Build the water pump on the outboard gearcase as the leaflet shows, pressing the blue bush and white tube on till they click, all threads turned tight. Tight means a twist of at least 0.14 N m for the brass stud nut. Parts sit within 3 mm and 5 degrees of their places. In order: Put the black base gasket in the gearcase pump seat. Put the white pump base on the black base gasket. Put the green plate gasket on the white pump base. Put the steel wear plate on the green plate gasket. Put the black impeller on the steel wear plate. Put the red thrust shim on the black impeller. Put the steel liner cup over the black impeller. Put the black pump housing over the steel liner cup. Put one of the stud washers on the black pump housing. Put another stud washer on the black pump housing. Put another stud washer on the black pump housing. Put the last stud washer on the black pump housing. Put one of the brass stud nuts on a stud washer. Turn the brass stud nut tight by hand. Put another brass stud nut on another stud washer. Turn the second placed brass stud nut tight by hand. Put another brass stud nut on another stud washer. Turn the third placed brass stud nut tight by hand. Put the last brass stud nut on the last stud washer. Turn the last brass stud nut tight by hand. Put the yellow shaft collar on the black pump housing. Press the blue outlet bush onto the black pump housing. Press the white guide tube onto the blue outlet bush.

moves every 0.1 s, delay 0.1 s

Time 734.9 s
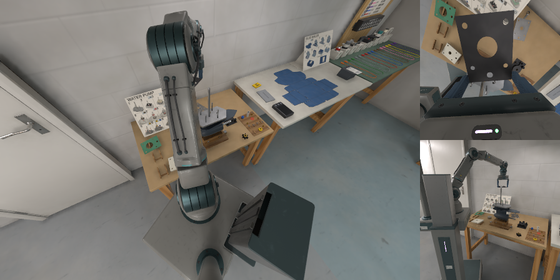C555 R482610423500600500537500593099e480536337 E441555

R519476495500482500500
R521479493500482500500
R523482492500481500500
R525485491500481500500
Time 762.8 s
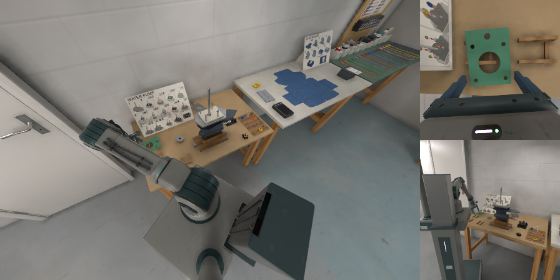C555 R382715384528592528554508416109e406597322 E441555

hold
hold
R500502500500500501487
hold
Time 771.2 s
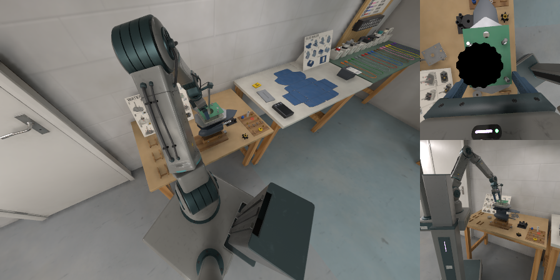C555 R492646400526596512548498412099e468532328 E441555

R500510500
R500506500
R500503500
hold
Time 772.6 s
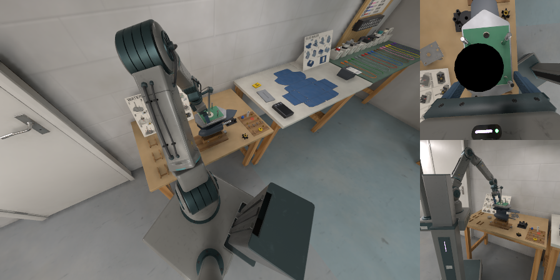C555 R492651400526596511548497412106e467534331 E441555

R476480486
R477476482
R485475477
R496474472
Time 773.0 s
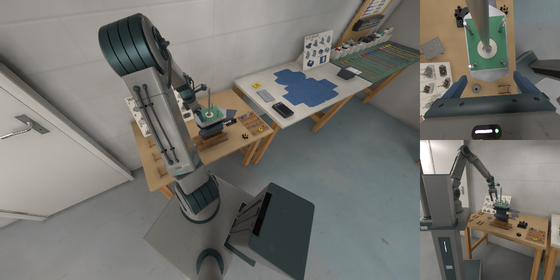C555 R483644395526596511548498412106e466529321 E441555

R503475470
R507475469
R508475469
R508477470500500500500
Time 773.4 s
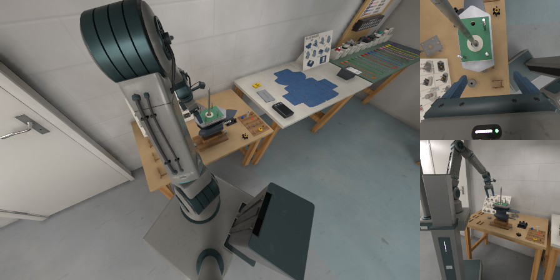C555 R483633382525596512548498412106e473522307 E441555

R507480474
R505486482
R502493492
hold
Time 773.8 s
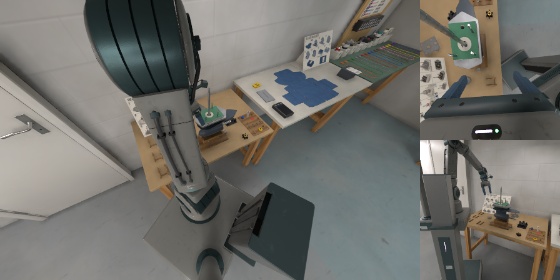C555 R486624372525596512548498413106e484517294 E441555

hold
hold
B499500497
B495500490
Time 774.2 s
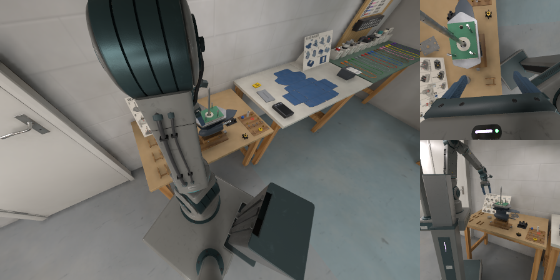C555 R486624371525596512548498412106e485517294 E441555

B489500477
B483501464
R502500500 B478501452
R502500500 B473501443
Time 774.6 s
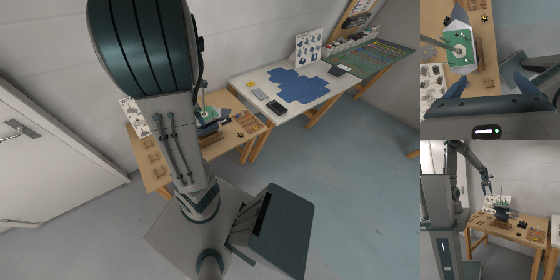C555 R486624371526596512548498412106e485517294 E441555

B469502436
B466502428
B464503423
B463503421
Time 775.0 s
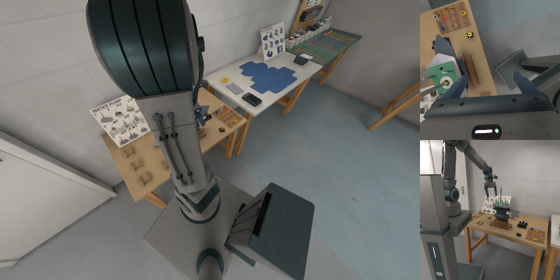C555 R487624371525596512548498412106e485517294 E441555

B462503420
B462503422
B463503424
B466503428
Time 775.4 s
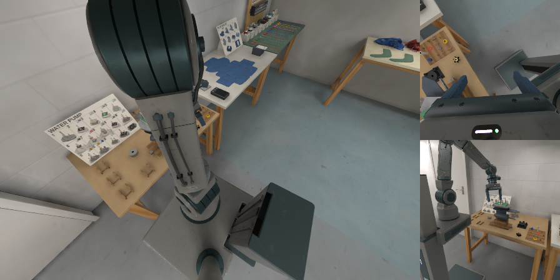C555 R487624371525596512548498412106e485517293 E441555

B469502435
B472502444
B477502453
B482501463
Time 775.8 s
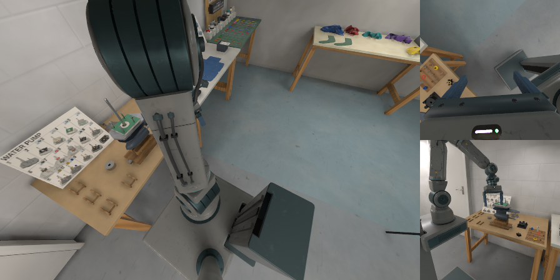C555 R487624371525596512548498412106e485517294 E441555

B488501475
R498500500 B493501487
B500501493
B506501492
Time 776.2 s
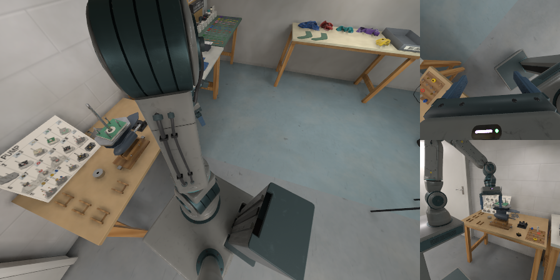C555 R486624371525596512548498412106e485517294 E441555

B513501482
B519500471
B525500460
B531499452
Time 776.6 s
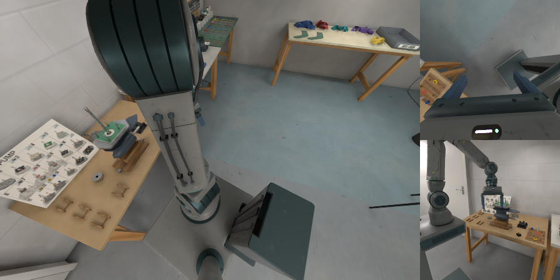C555 R486624371525596512548498412106e485517294 E441555

B537498444
R500500501 B543498437
B547497432
B551496426
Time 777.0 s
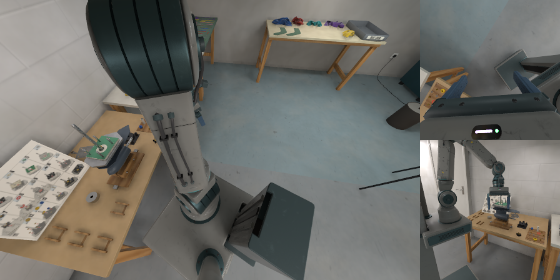C555 R486624371525596512548498412106e485517294 E441555

B555495420
B558495419
B561495417
R501500500 B562494415
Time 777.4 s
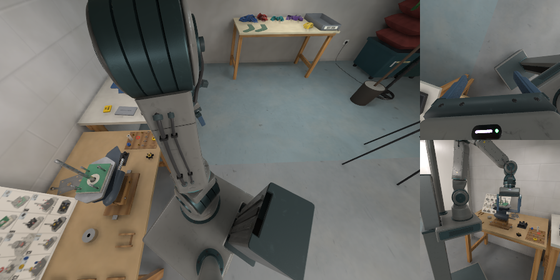C555 R486624371525596512548498412106e485517294 E441555

B563494413
B563494414
B563494416
B562494418
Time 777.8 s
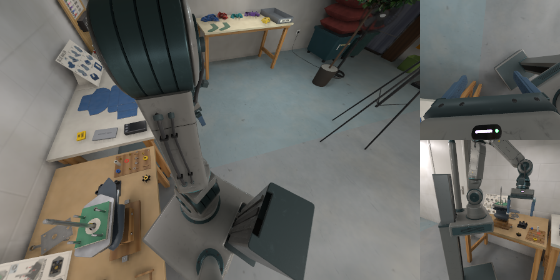C555 R487624371525596512548498412106e485517294 E441555

B561494421
B558495426
B555495430
R500500500 B551495435
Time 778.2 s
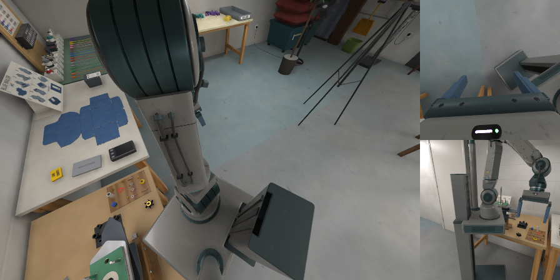C555 R487624371525596512548498412106e485517293 E441555

B546496440
B541497448
B536497455
B531497461
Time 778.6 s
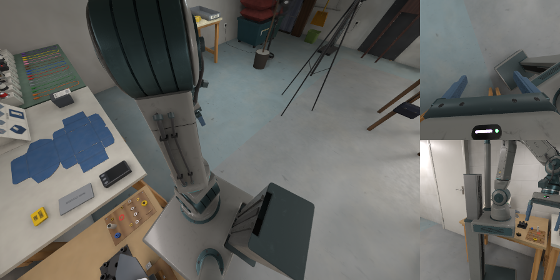C555 R487624371525596512548498412106e485517293 E441555

R500500500 B525498470
B518498481
B512498489
R500500499
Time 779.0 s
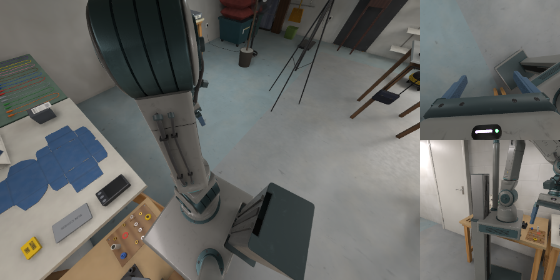C555 R487624371525596511548498412106e485517293 E441555

hold
hold
hold
hold
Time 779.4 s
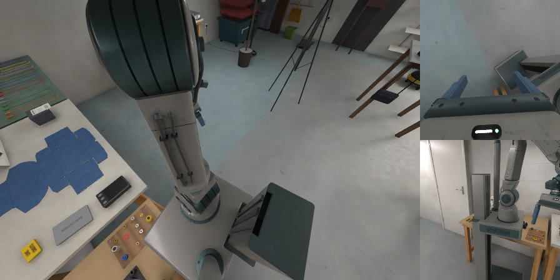C555 R486624371525596512548498412106e485517294 E441555

hold
hold
hold
hold
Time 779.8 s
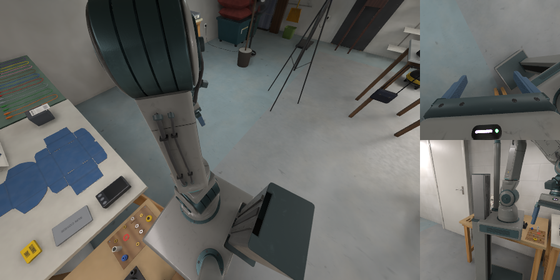C555 R486624371525596512548498412106e485517294 E441555

hold
B500500500 E502500
E514500
E533500
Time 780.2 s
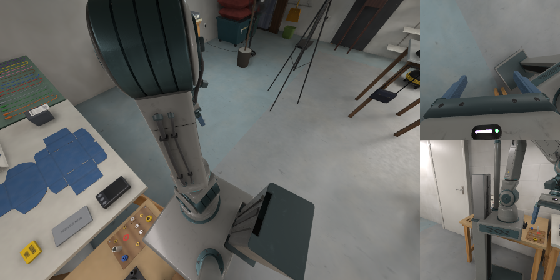C555 R486624371525596512548498412106e485517294 E441555

E557500
E581500
E605500
E627500
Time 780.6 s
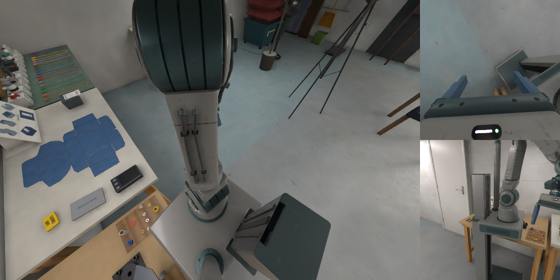C555 R514624372527596506530498405106e497517296 E452555

E646500
E661500
E673500
E682500
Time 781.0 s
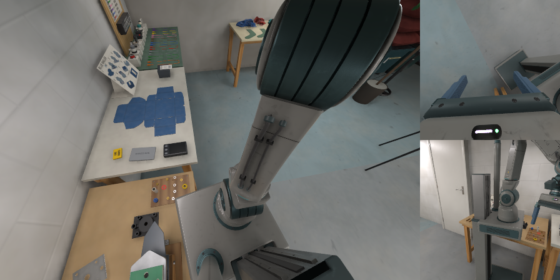C555 R589624342526596491473498404106e533517287 E485555

E686500
E686500
E682500
E674500
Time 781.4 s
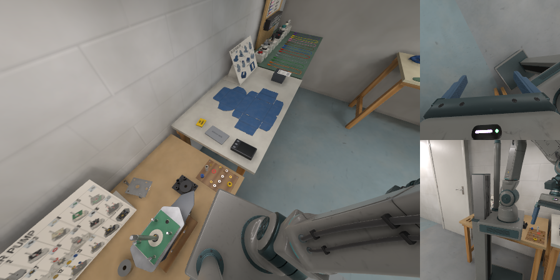C555 R642624249512596475413498450106e564517249 E530555

E662500
E647500
E628500
E607500
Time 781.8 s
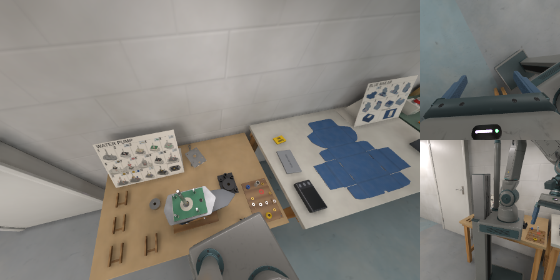C555 R619624153493596473402498519106e560517204 E571555

E583500
E557500
hold
hold
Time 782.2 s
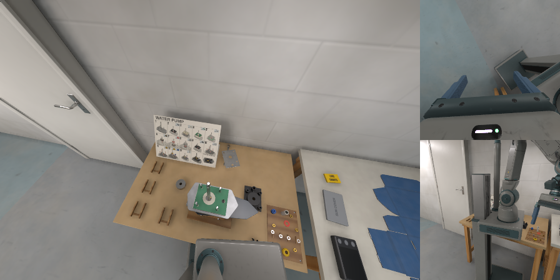C555 R579624113483596478417498556106e545517183 E594555

hold
hold
hold
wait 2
R503498508500495500504
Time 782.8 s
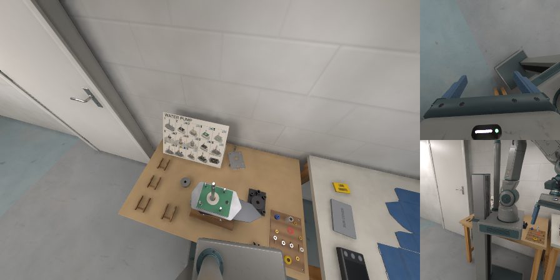C555 R573624110482596479420498560106e543517181 E597555

R507496517501490500500
R511493527501485499500
R514492533501482499500
R515491539501481499500
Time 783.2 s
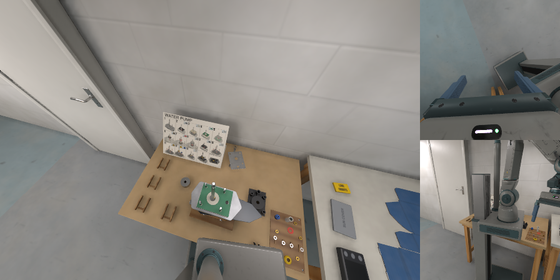C555 R576623116485596478413498549110e536517184 E597555

R516491542502481500500
R516491544502481500500
R515492544502481499500
R514494545502481499500
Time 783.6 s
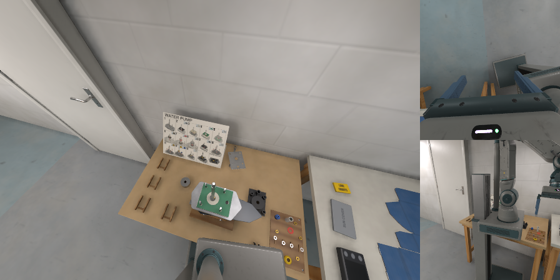C555 R582619133492597476403498523110e523517187 E597555

R513495546502481500500
R513495546502481500500
R512496546502481500500
R510497546502481500500
